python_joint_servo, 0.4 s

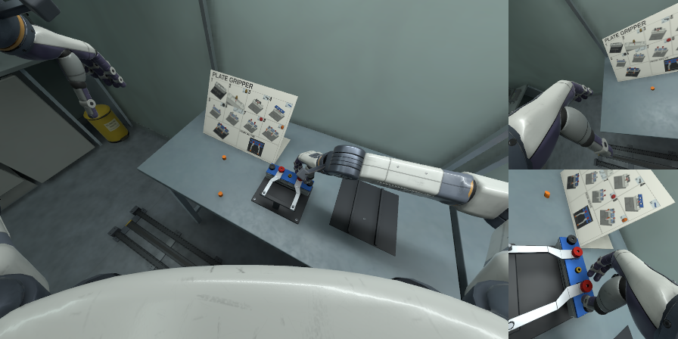R joints 60 59 -81 127 37 -64 57, 467 -173 106, -1 -1 -100, 94 33 -1, 34, tips 15 22 125, 24 71 126, 6 70 125, -10 40 62, -22 40 55. L joints 64 60 -18 119 71 -112 37, 472 336 413, 0 0 -100, -100 0 0, 96, tips 15 12 123, 21 -106 124, 4 -106 125, -13 -107 122, -28 -104 102. Torso joints 777. Camera 121 0 628, 58 1 -82, 1 -100 0
right.servo_j([1.051, 1.029, -1.420, 2.220, 0.653, -1.109, 0.989])
right.gripper.move(0.034)
right.move_thumb(0.015, 0.022, 0.125)
right.move_index(0.024, 0.071, 0.126)
right.move_middle(0.006, 0.070, 0.125)
right.move_ring(-0.010, 0.040, 0.062)
right.move_little(-0.022, 0.040, 0.055)
left.servo_j([1.108, 1.045, -0.319, 2.074, 1.235, -1.955, 0.644])
left.gripper.move(0.096)
left.move_thumb(0.015, 0.012, 0.123)
left.move_index(0.021, -0.106, 0.124)
left.move_middle(0.004, -0.106, 0.125)
left.move_ring(-0.013, -0.107, 0.122)
left.move_little(-0.028, -0.104, 0.102)
torso.move(0.777)

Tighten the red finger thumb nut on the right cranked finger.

right.servo_j([1.211, 1.088, -1.543, 2.040, 1.321, -0.747, -0.057])
right.gripper.move(0.032)
right.move_thumb(0.015, 0.023, 0.125)
right.move_ring(-0.010, 0.040, 0.065)
right.move_little(-0.021, 0.039, 0.057)
left.servo_j([1.110, 1.044, -0.321, 2.074, 1.234, -1.956, 0.644])
